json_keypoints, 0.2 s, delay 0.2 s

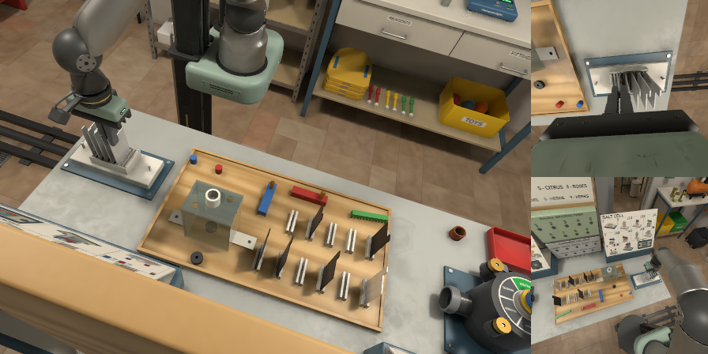R -113 -476 137, 2 0 -100, -100 2 -2, 3. Base. Camera 296 -895 757, -7 59 -81, 95 28 13
{"arm": {"points": [-115.5, -475.6, 257.0, -101.3, -476.3, 137.3, -124.4, -475.8, 136.7]}, "base": [0.0, 0.0, 0.000]}

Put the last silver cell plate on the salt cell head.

{"arm": {"points": [-116.8, -475.1, 269.5, -100.6, -475.8, 149.8, -127.8, -475.3, 149.2]}, "base": [0.1, 0.0, 0.000]}
